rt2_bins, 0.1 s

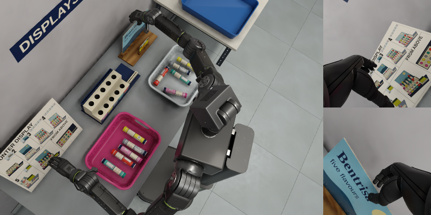R 558 -640 231, 9 -26 -96, 99 -8 11, 22, tips 13 22 105, 18 57 106, 3 57 105, -10 57 102, -23 59 92. L 594 271 244, 52 9 -85, -79 42 -44, 81, tips 13 10 103, 18 -89 104, 3 -90 105, -11 -90 102, -24 -88 86. Base. Camera 262 392 1641, -1 -38 -93, -94 -31 14

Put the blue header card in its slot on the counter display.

0 128 128 126 128 128 128 185 128 128 128 128 128 128 128 128 128 128 128 128 128 128 128 128 128 128 128 128 128 0 128 128 128 128 128 128 128 128 128 128 128 128 128 128 128 128 128 128
